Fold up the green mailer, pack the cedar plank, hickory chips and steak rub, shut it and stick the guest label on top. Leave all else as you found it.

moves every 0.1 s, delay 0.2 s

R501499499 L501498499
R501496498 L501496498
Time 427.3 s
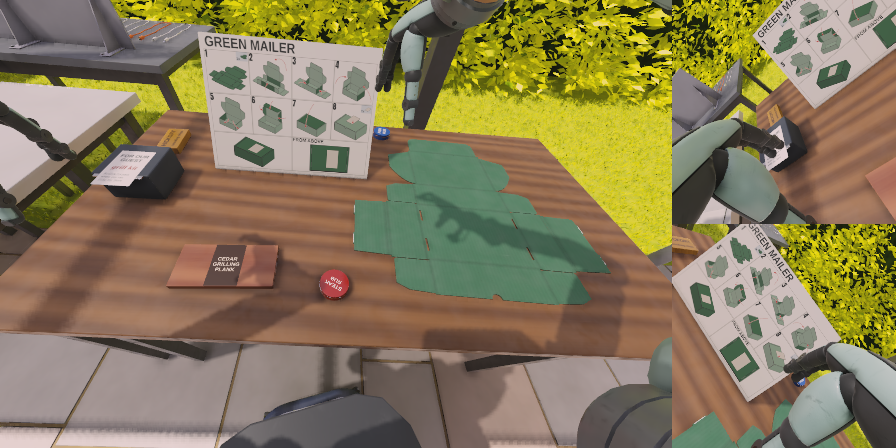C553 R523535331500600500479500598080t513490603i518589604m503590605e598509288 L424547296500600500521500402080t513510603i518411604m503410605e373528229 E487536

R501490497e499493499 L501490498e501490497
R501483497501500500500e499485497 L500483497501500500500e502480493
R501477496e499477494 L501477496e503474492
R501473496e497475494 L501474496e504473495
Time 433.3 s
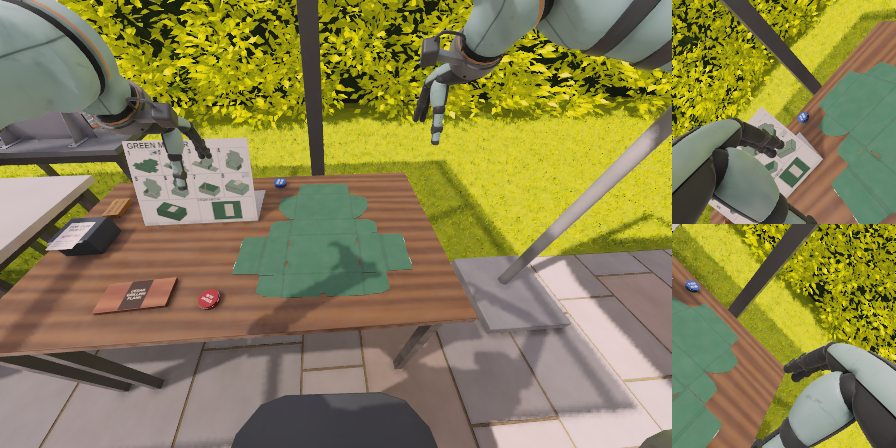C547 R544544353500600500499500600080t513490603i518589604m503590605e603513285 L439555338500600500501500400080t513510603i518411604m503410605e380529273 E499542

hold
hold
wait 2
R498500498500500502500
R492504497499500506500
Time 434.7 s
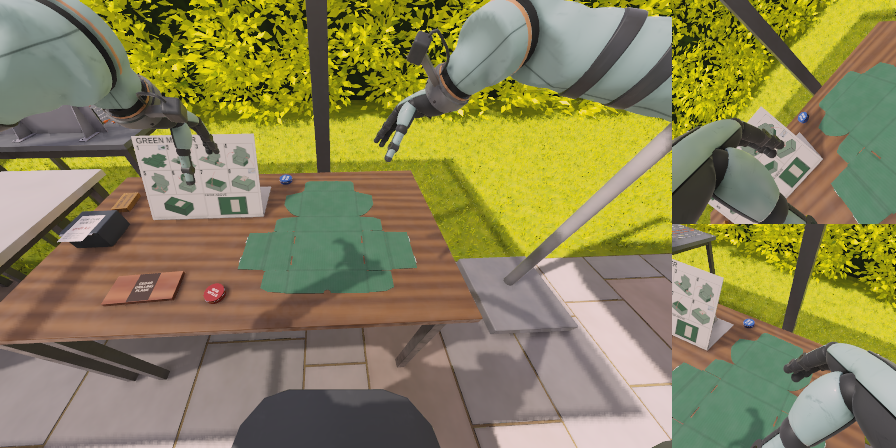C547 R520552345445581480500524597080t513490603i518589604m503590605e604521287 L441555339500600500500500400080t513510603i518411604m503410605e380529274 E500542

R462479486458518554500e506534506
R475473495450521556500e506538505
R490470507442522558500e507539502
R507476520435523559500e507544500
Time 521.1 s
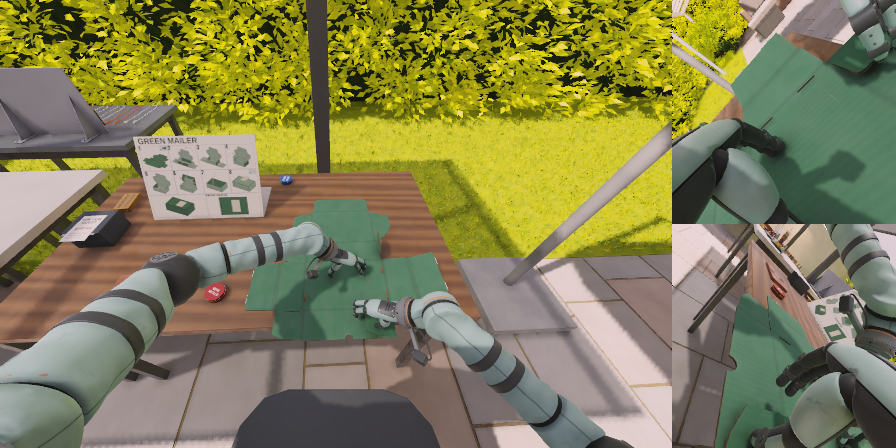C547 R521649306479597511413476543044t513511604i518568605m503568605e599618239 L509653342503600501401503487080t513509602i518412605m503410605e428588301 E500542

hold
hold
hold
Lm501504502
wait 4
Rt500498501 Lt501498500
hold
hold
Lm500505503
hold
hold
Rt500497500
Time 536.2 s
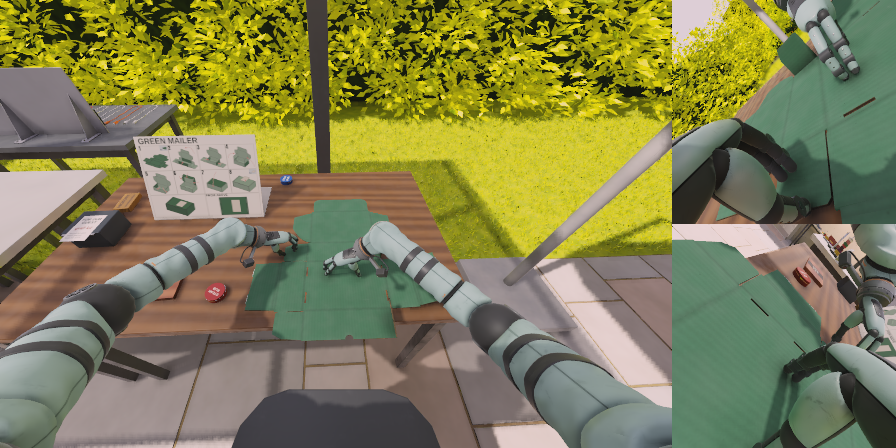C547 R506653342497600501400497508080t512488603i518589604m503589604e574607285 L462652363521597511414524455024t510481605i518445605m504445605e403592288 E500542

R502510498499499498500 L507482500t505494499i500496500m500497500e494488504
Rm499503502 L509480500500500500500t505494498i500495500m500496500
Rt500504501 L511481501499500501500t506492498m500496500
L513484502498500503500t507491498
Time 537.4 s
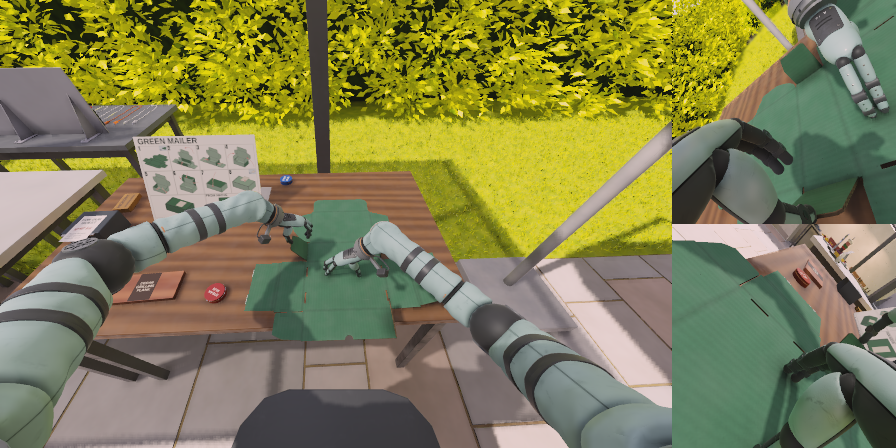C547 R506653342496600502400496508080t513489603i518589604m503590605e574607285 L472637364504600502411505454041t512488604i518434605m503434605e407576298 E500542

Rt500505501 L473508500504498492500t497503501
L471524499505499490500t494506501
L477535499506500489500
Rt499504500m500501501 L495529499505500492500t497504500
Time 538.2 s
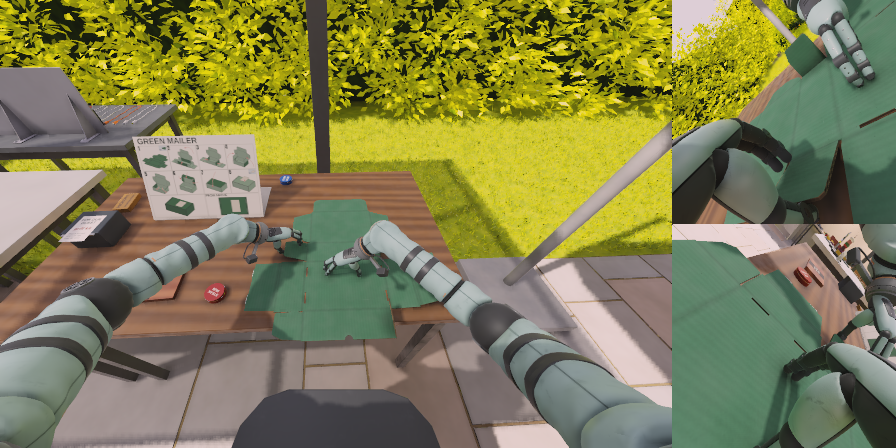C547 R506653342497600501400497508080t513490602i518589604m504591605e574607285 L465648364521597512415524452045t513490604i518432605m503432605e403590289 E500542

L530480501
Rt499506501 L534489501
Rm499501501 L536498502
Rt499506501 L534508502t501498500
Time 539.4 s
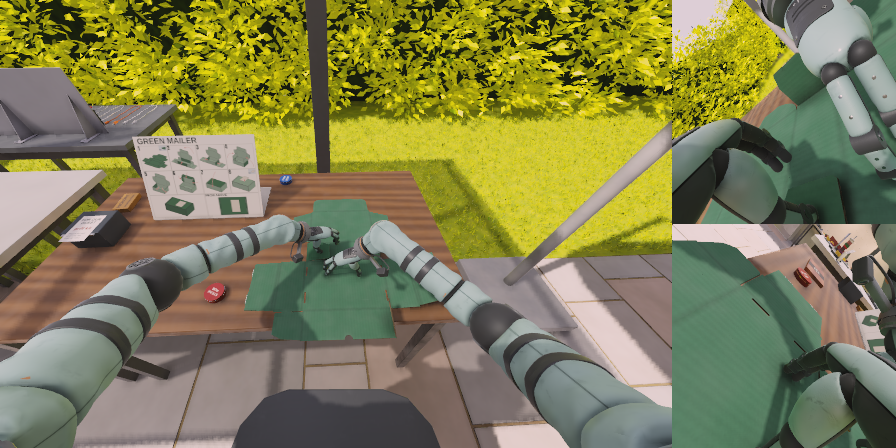C547 R506653342497600501400497508080t513490602i518589604m503591605e573607285 L494649365521597512415524452045t513489604i518432605m503432605e420589298 E500542

Rm500499501 Lt500499500
hold
Rt499506501m500499501
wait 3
Rm501498501
hold
hold
Lt499500500
hold
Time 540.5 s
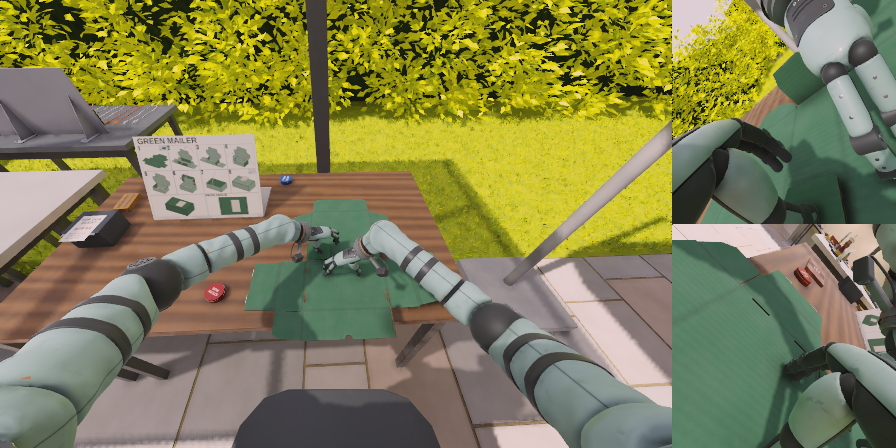C547 R506653342497600501400497508080t513489602i518589604m503591605e573607285 L494649365521597512415524452044t513489604i518432605m503432605e421589298 E500542

Rm500497502
Lt499500501
hold
Rm501497502
hold
Rm501496502
L500499500
Rt499506501 L500482500t499500500
L499463499499500500500t500497499i500504500m500503500e483471509
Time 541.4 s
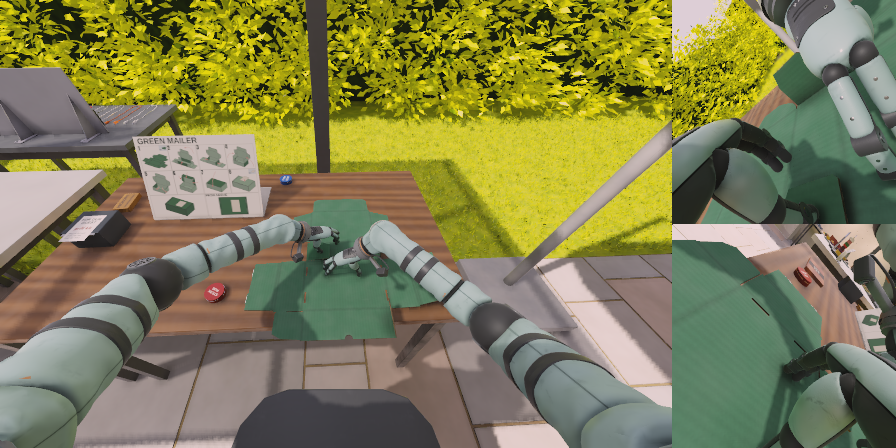C547 R506653342497600501400497508080t513489602i518589604m503590605e573607285 L494649365521597512415524452044t513489605i518432605m503432605e421589298 E500542

L492456494498500503500t500492499i500509500m500509500e479462510
L483460488497500506500t501489499i500512500m500512500
L471471478497501504500t501496500i500502500m500501500
Rm499495502 L461483470498502501500t501487498i500507499m500503499
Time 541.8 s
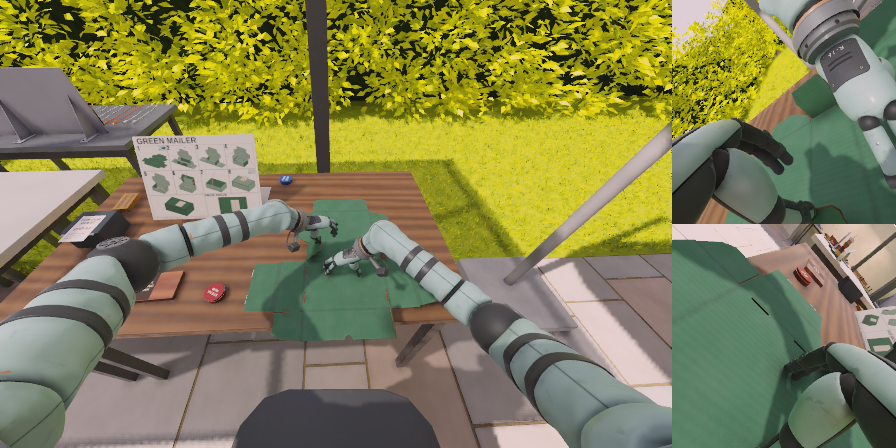C547 R506653342497600501400497508080t514489602i518589604m504590605e573607285 L492634363517598511415520452034t512485604i518438605m503437605e414579301 E500542

Rt498506501 L457490467499503500500t500498500i500503500m500503500
L455494468500503499500t500498500
Rm500495503 L453500471500503499500t500495499i500504499m500503499
L452507474499504499500t501482495i499511497m500506498
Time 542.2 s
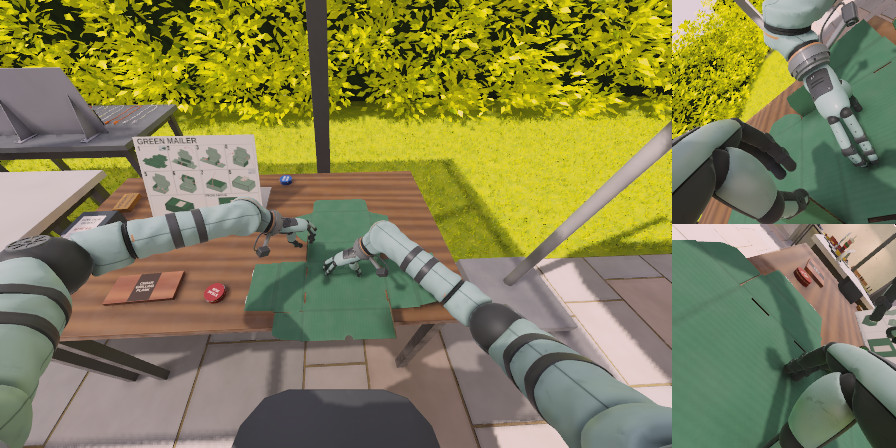C547 R506653342497600501400497508080t513489602i518589604m503590605e573607285 L476627351515598509413518454020t513476604i518444605m503442605e397570294 E500542

L451511476499504498500t500499500i500501500m500501500
Rt498506501 L451513478500504498500t500495499i500504500m500503500
L452516480501504498500t499510503i501494502m500498501
L457521483501504498500m500498501
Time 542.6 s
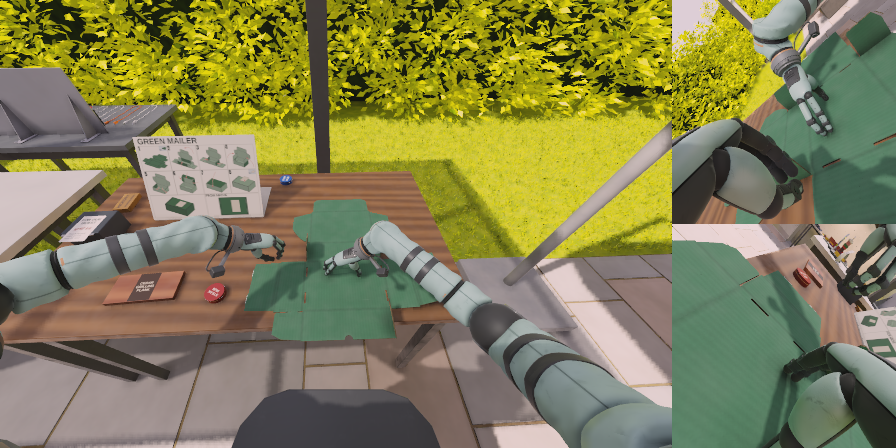C547 R506653342496600501400496508080t513489602i518589604m504590606e573607285 L455630340518598509411520458008t513468602i517450604m503446604e381569279 E500542

Rm500495501 L469532489500503498500i500495501
L480541495500502499500
L490539498e507525496
Rm500496502 L498529500500501500500e507517499
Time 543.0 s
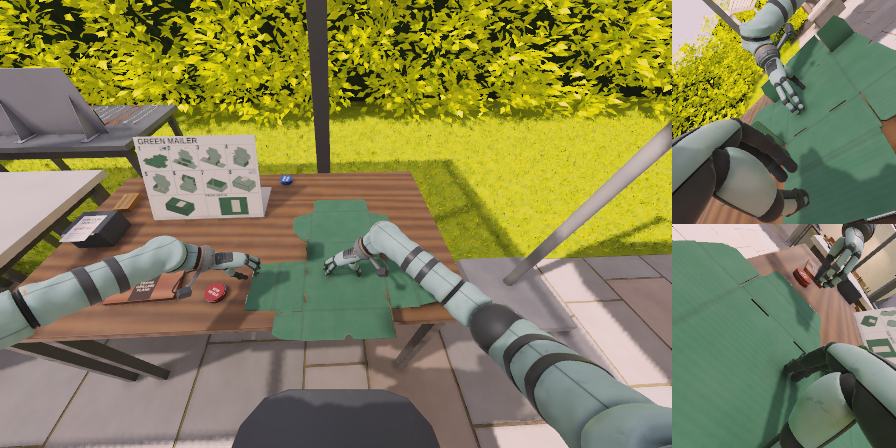C547 R506653342497600502400496508080t513489602i518589604m503590605e574607285 L439642333522597509410524463018t512476604i518445605m503445605e375576266 E500542

Rm500496502 L506514501
L510503501
L511501501
L510501501t501500500
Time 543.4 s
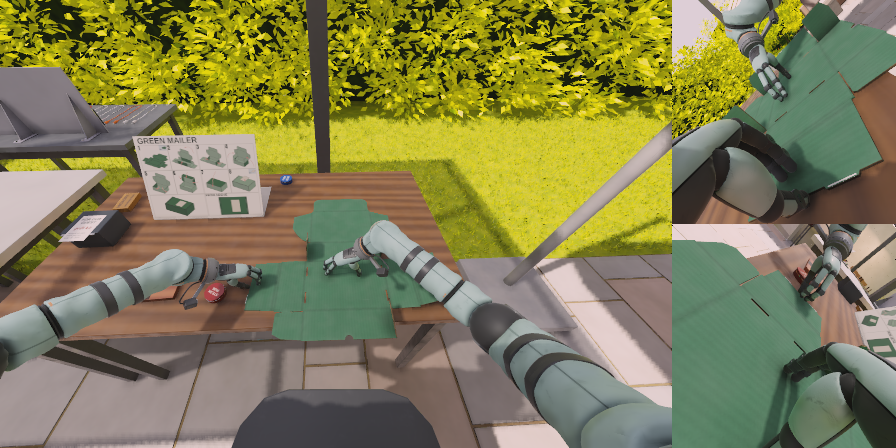C547 R506653342497600501400497508080t513489602i518589604m503589605e574607285 L439652333523597509410524464019t512476605i518445605m503445605e378584265 E500542

hold
L504502501
L503499501t504494499
L504495501t505493499
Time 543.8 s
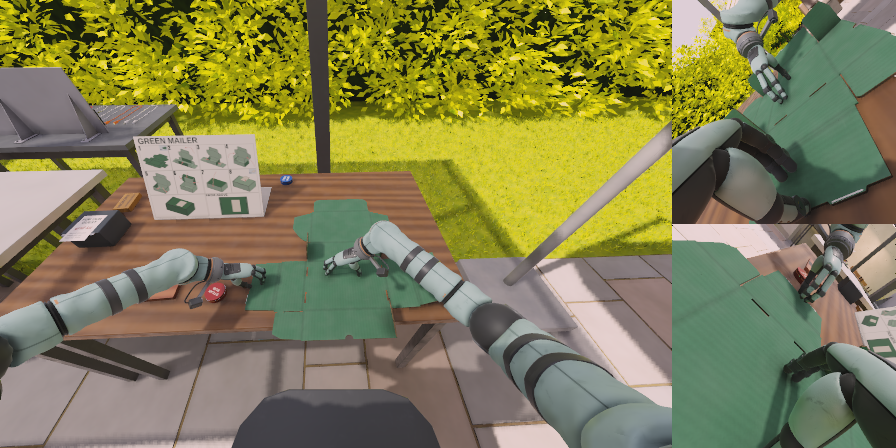C547 R506653342497600502400497508080t512489602i518589604m503589605e574607285 L441652333522597509410523464024t510481605i518445605m503445605e379583266 E500542

L505488501t505492499
L507482500t506494499i500496500m500496500
Rm500497502 L510480500
L512482501499500501500t507492498
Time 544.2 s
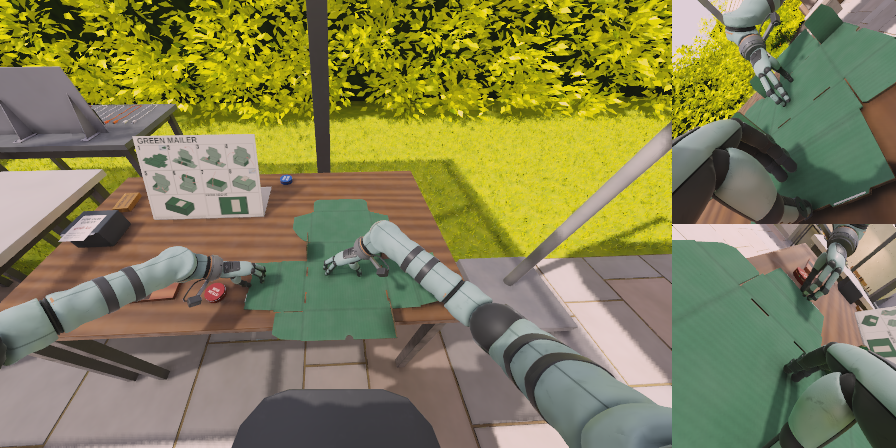C547 R506653342497600501400497508080t513489602i518589604m504589605e574607285 L442648333522597509410524464026t510484605i518445605m503444605e378582266 E500542

L514485502498500503500t508490498
L515487502497500505500t508490498i500497500m500497500
L516488502497500507500t508492498i500494500m500494500e504480519
L518490502497499507500t509491498e506481520
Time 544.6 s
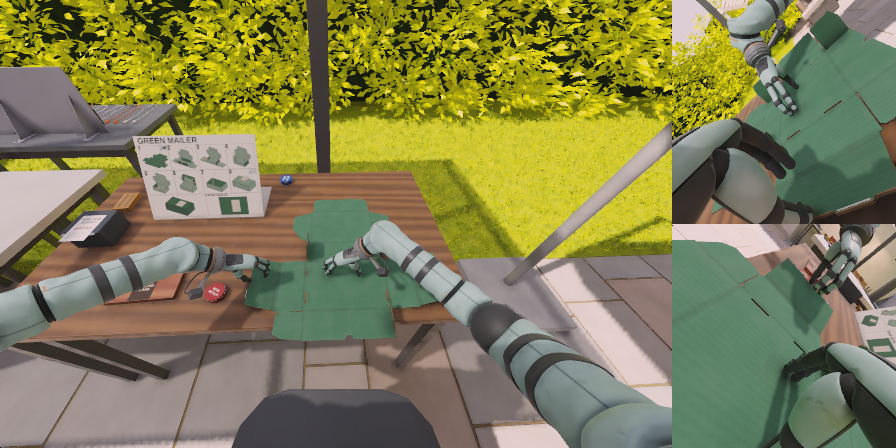C547 R506653342497600501400497508080t513489602i518589604m504589605e574607285 L446642333518598507409519464035t510488605i518441605m503441605e378576269 E500542

L518492502497499507500t509489498
L518493501496500507500t509490499i500496500m500497500
L519495501496500506500t509491499i500495500m500495500
L520497501497499506500t509491500
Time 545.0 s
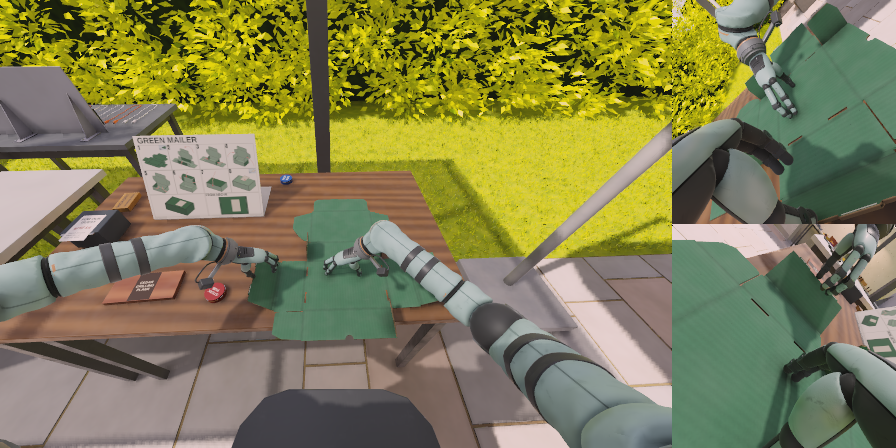C547 R506653342497600501400497508080t513489602i518589604m504589605e574607285 L451637334506600503407507463044t511492604i518435605m503435605e380568277 E500542

L520499501497499507500t510490500
L520501501496500507500t510490500i500498500m500497500
L519503502496500506500t511494501i500493500m500493500
Rm500497502 L518504501497499506500i500494500m500494500
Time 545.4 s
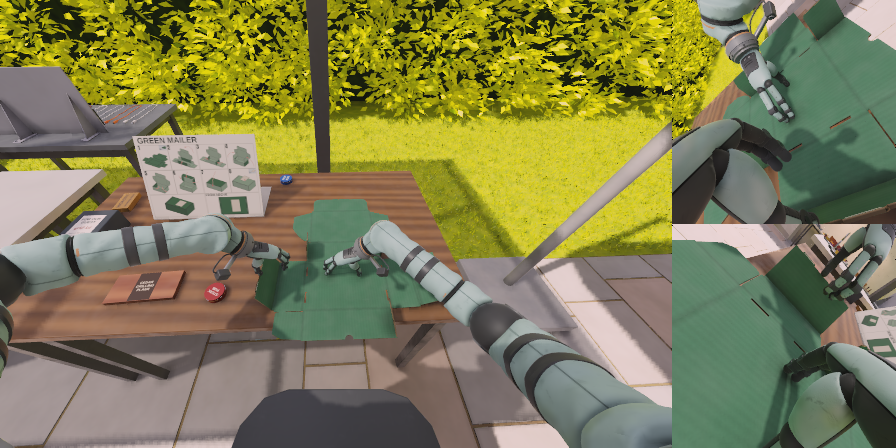C547 R506653342497600501400497508080t513489602i518589604m503589605e574607285 L458635335494600499407494464051t511495604i518431605m503430605e385565285 E500542

L518506501497499506500t510493501
Rm500497502 L517507501498499506500
L514504502499499505500t499500500
L508500502499499503500t493499500i500503500m500503500
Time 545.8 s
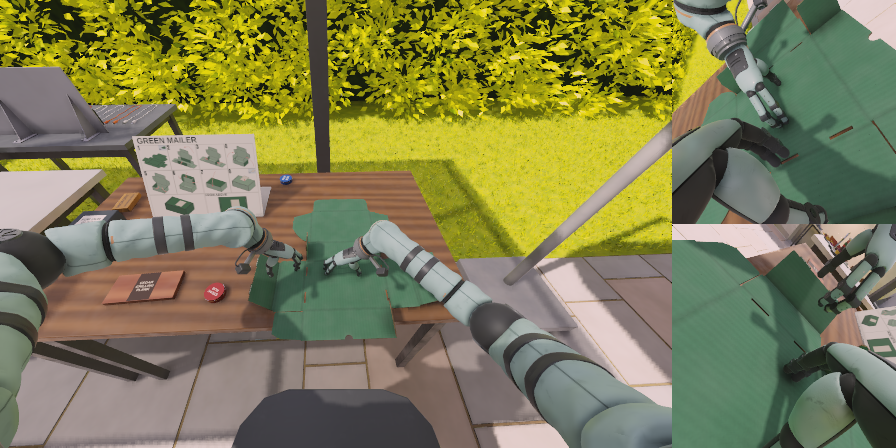C547 R506653342497600501400497508080t513489602i518589604m503590605e573607285 L464637335484598493408482464054t520492605i518425605m503424605e393564292 E500542

L495497500501500498500t492500500i500504500m500505500
L483495498503500492500t495497500i500504500m500505500
L476492498504500489500i500504500m500505500
L475489498504500490500i500505500m500504500
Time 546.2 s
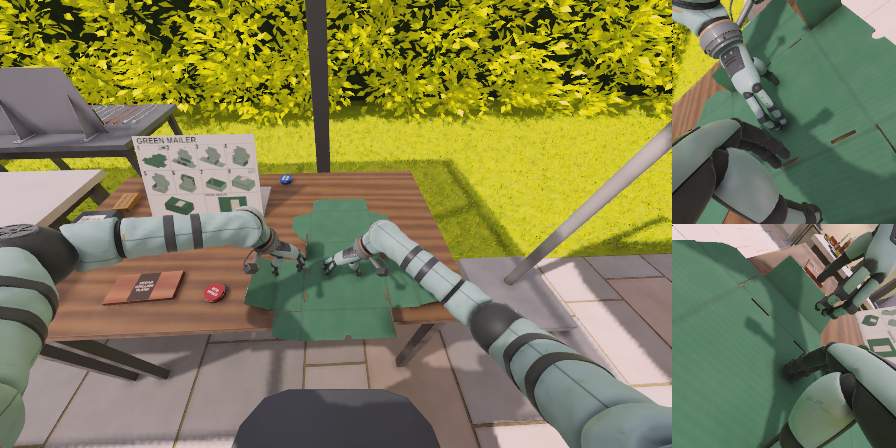C547 R505653342497600501400497508080t513490602i518589604m504590605e573607285 L465637335483598494409482464050t514491605i518427605m503428605e395564294 E500542

L477482498503500493500t500498500i500502500m500501500
L481479499501500495500t500488498i500508499m500504499
L490486500500500497500t500497500i500503500m500502500
Lt499503500i500499500m500501500
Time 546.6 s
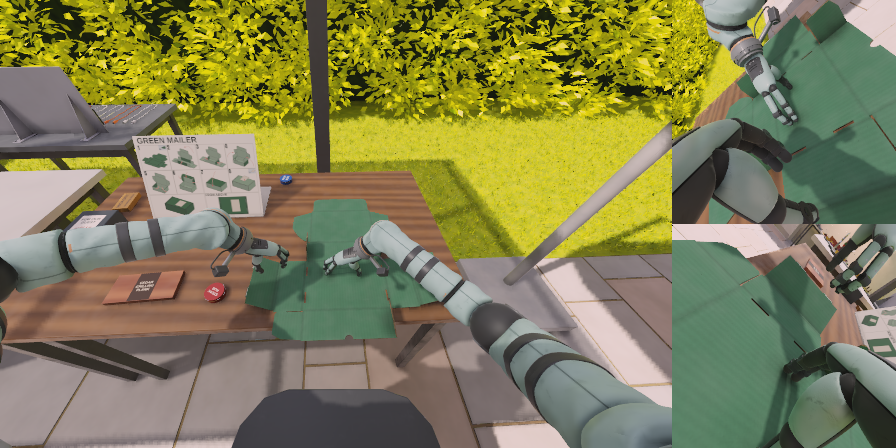C547 R506653342497600501400497508080t513490602i518589604m504590605e574607285 L456631334496600499407496463043t513488605i518432605m503431605e384562285 E500542

L500499501i500497500
Lt500504500
hold
hold
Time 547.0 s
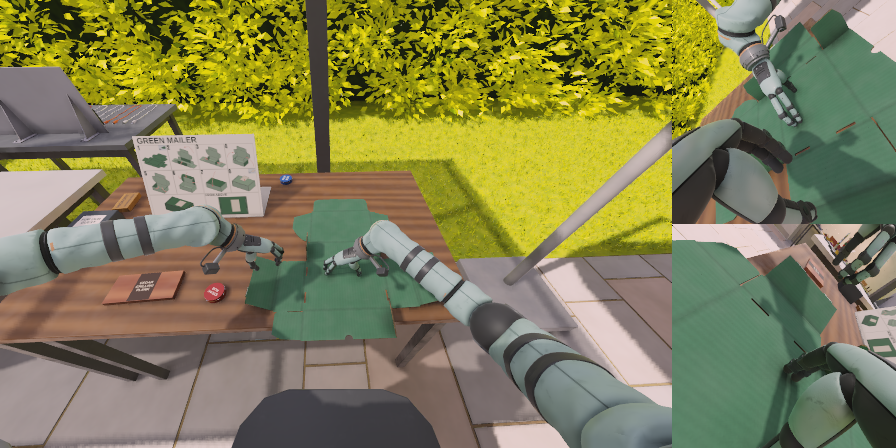C547 R506653342497600501400497508080t513490602i518589604m504590605e574607285 L454628334498600499407497463042t512488605i518433605m503433605e382561282 E500542

L499500502
hold
hold
L500500501
Rm500496502
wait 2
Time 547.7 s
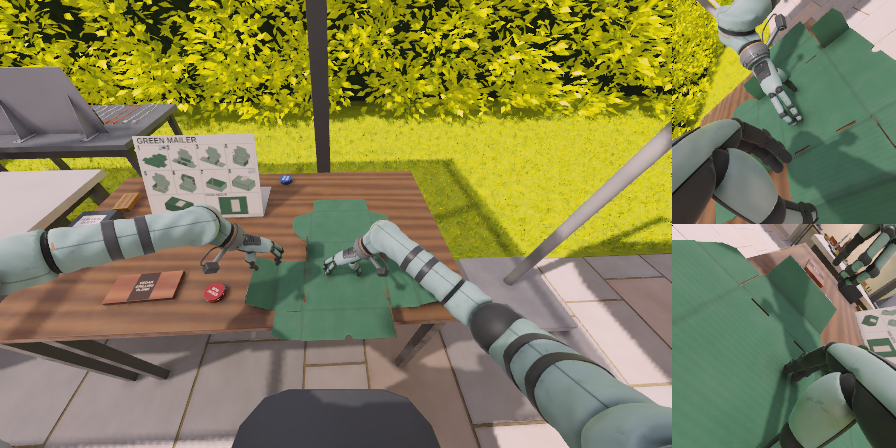C547 R506653342497600501400497508080t513490602i518589604m504590605e574607285 L454629335498600499407497463043t513488605i518433605m503433605e382561282 E500542

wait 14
Rm499496501
hold
Rt498506501
hold
Rm500496502
hold
hold
hold
hold
Rm500496503
hold
hold
hold
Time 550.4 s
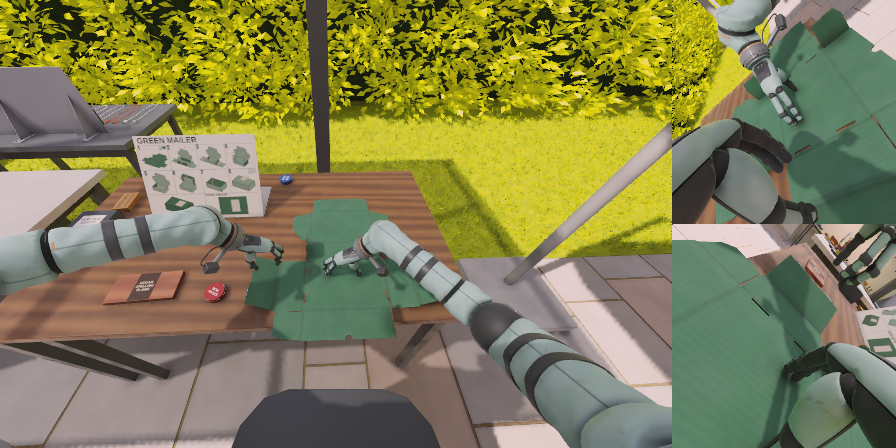C547 R506653342497600501400497508080t513489602i518589604m503590605e573607285 L454629335498600499407497463043t513488605i518433605m503433605e382561282 E500542

hold
hold
hold
hold
hold
Rm500496501
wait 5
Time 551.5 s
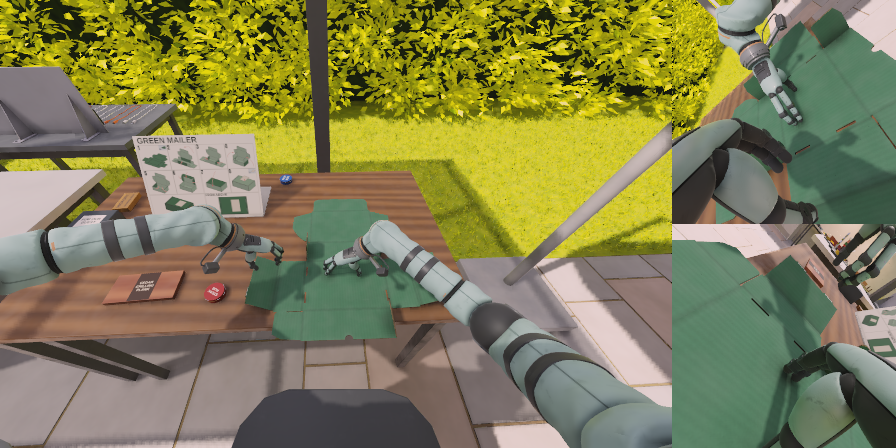C547 R506653342497600501400497508080t513489602i518589604m503590605e574607285 L454629335498600499407497463043t513488605i518433605m503433605e382561282 E500542

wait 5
Rm499495502
hold
L500501488502499496500t500501500i500499500m500499500
L500502468505496489500
Rm500495503 L499503455507494485500
L500503452508494484500
L501505454508495484500
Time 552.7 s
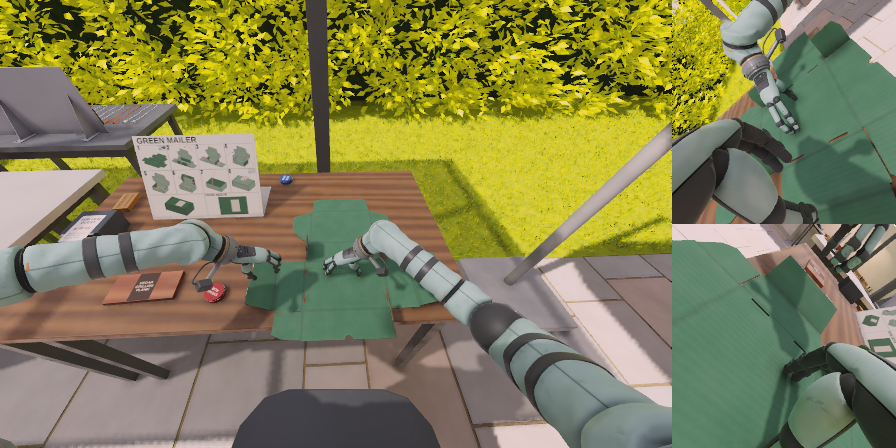C547 R506653342497600501400497508080t513489602i518589604m503590605e573607285 L454629325508600504409509459044t513489605i518432605m503432605e378561276 E500542

L502507456507495484500
Rt498506501 L506517466505496487500
L509532480503498493500
L510540492501499497500
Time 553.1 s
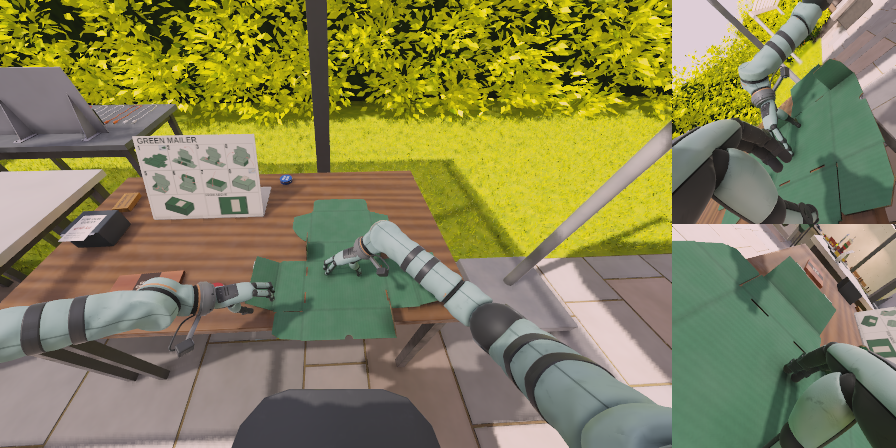C547 R506653342497600501400496508080t513490602i518589604m503590606e574607285 L455632306530594517418534455044t513489605i518432605m503432605e369564257 E500542

Rm500496501 L510540499
L509535501
L509525502500500500500
L510514502
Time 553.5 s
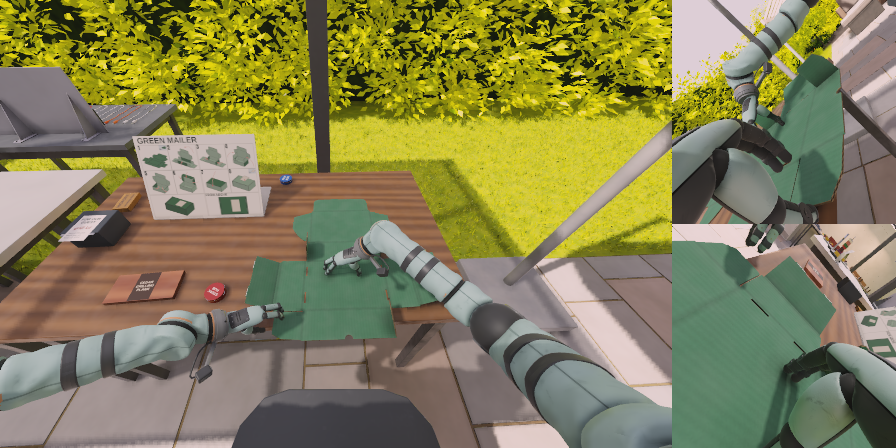C547 R506653342497600501400497508080t512489602i518589604m503590605e574607285 L460649303534592519420539455044t513489605i518432605m503432605e372581250 E500542

L514505502
L514491501
Rt499506501m501496502 L511475501
L512468502499500502500
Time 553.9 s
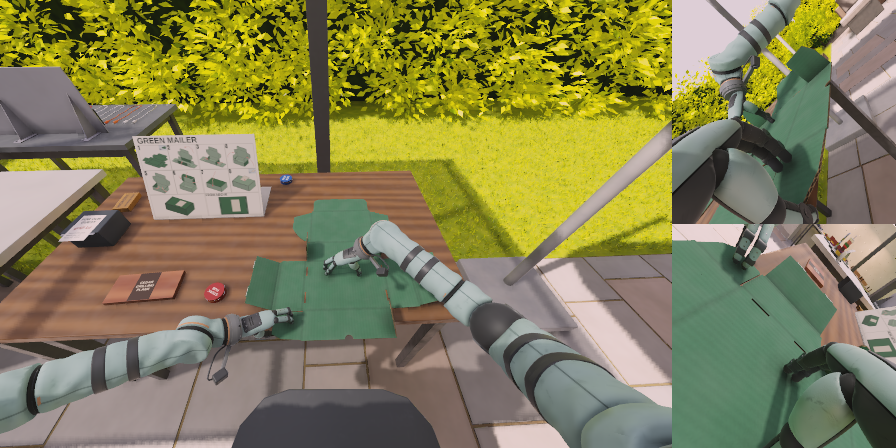C547 R506653342497600501400497508080t512489602i518589604m503590605e574607285 L465654303534592519420539455045t512490605i518432605m503432605e376590250 E500542

L518470502497500504500
L523477503495500507500t502497500
L527484503494500510500t502497500
L531489503496500508500t502496500
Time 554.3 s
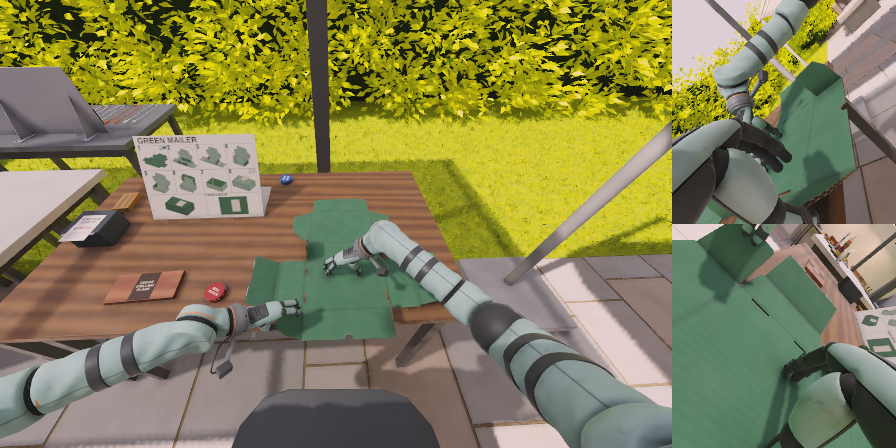C547 R506653342497600501400497508080t513489602i518589604m503590605e574607285 L471642303530594516418534454046t512491605i518432605m503432605e377593249 E500542

L535495503
L535504502
L533513502
Rm500495502 L527520502
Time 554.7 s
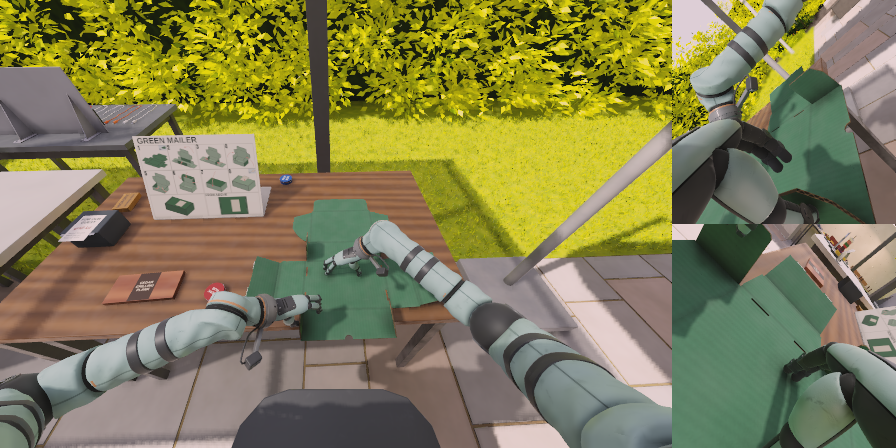C547 R506653342497600501400497508080t513490602i518589604m504590605e574607285 L485639304521597512416525452044t513489605i518432605m503432605e387602257 E500542

L519524501t500499500
L510520500500500500500
L504511501
L501505501
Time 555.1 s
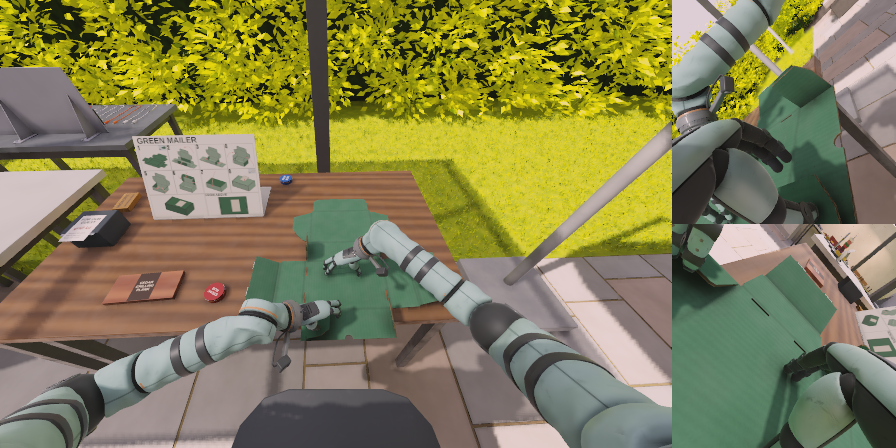C547 R506653342497600501400497508080t513490602i518589604m503590605e573607285 L495648304521597512416524452043t513488604i518432605m503432605e398612258 E500542

Lt500499500
Lt499500500
Rm501495502 Lt500501500
hold
hold
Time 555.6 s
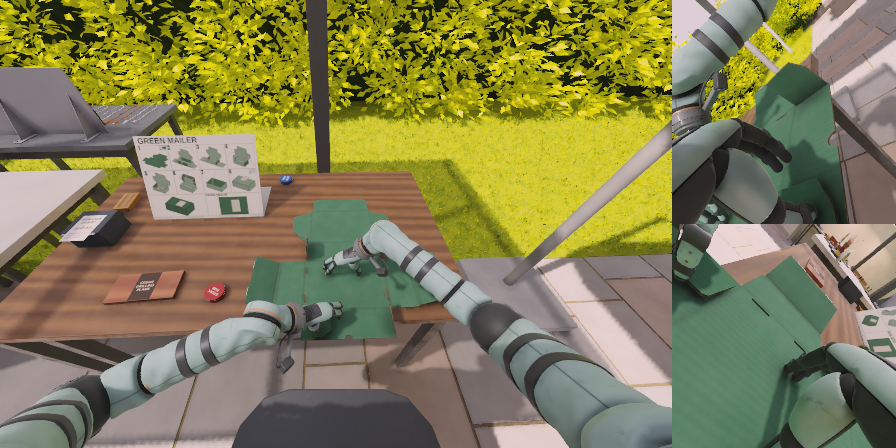C547 R506653342497600501400497508080t512490602i518589604m503590605e573607285 L495649304521597512415524452043t512488604i518432605m503432605e400613258 E500542

Rt500505501
hold
Lt501501501
hold
Rm501495502 Lt501502501
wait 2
L500486501
L501470501500498499500
L502471499501493499500
L501481496502488498500
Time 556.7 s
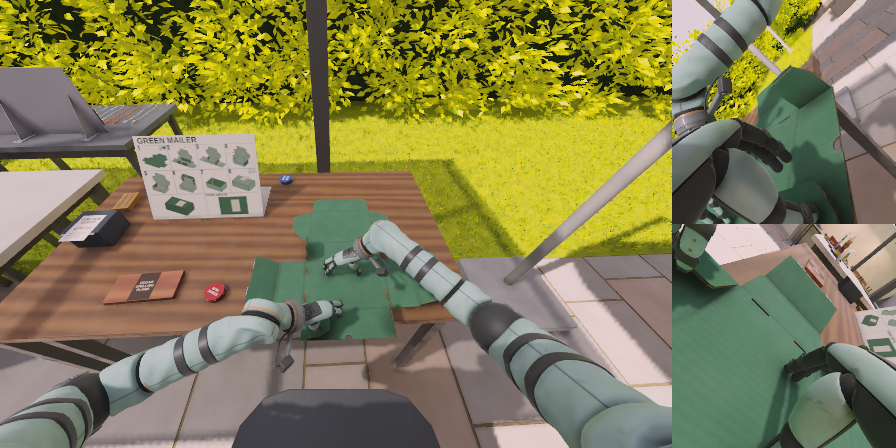C547 R506653342497600501400497508080t513489602i518589604m504590605e573607285 L496645304521597512416524452045t513490605i518432605m503432605e400612259 E500542

L501488495502484497500t500499499
L502491495502482497500
L502492495503482498500
L502494495503482498500
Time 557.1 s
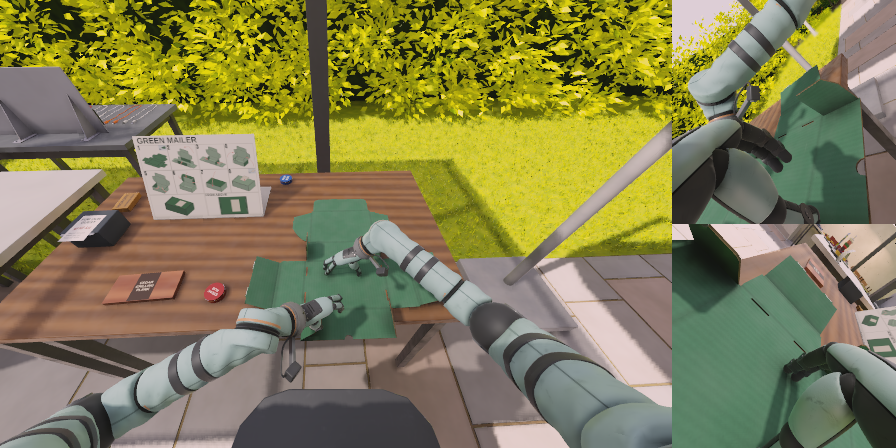C547 R506653342497600501400497508080t513489602i518589604m504590605e573607285 L496637302521596518427528437045t513490605i518432605m503432605e404617253 E500542

L502500494503482498500
L502507493503482498500
L502517493503481498500
L503525492503482498500
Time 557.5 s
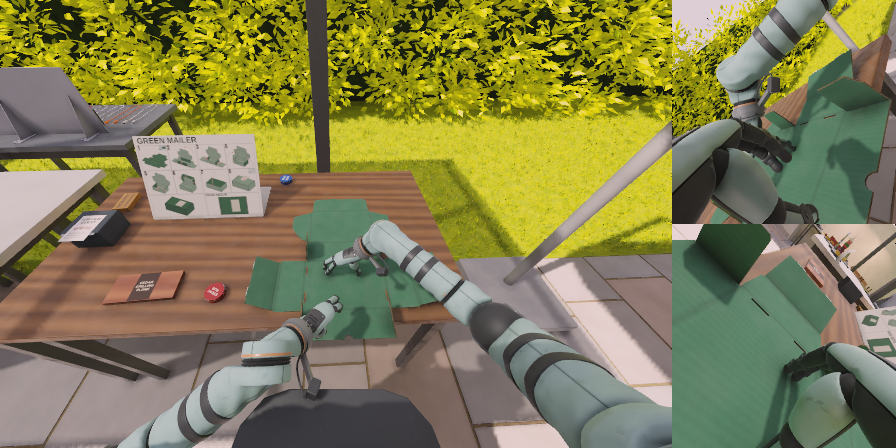C547 R506653342497600501400497508080t513489602i518589604m504590605e573607285 L497636300518595527448533421045t513490604i518432605m503432605e415625237 E500542

L502527494503486499500
L501526497502491500500
L500525501501496500500
L499522505e497499503
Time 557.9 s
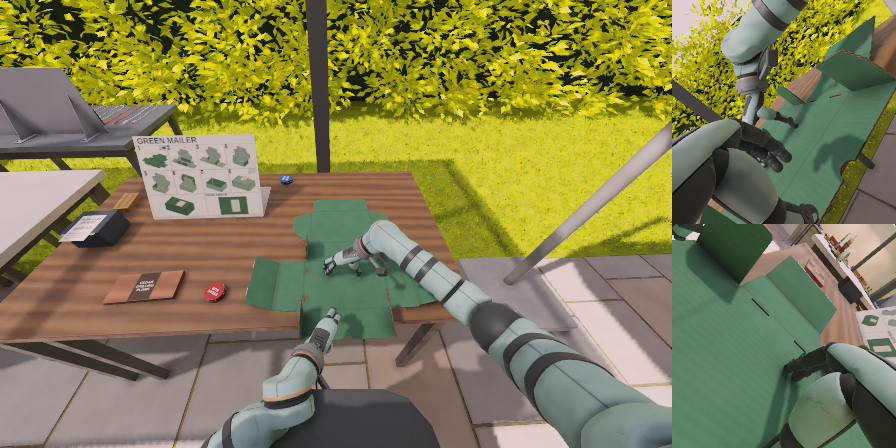C547 R505653342497600501400497508080t513490602i518589604m503590605e573607285 L498647297513593535469537413045t513490604i518432605m503432605e424627221 E500542

Rm501494502 L499513511e497500510
L499503515e500502513
L499491514e502502512
L499481513e504502511
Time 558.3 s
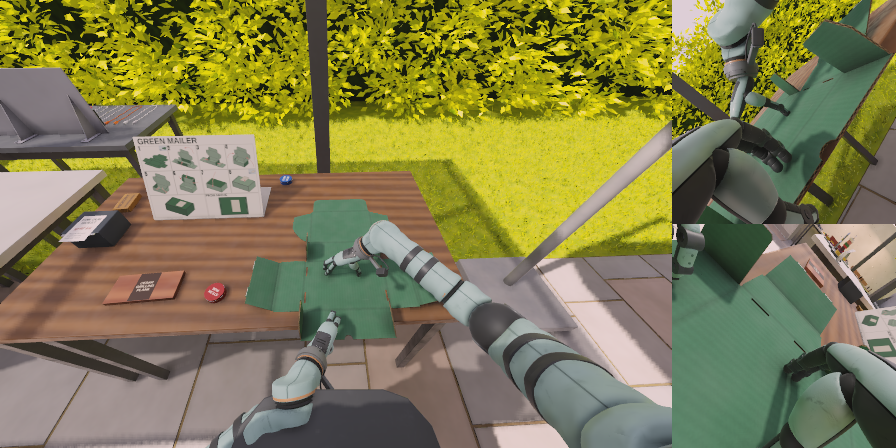C547 R506653342497600501400497508080t513490602i518589604m503590605e573607285 L498654300512593536471538412045t513490604i518432605m503432605e425628221 E500542

L499474513e506502511
L499471516t498494500e508502514
Rm501494503 L499472521t497491501e509502519
L499476526t496489500e508501524
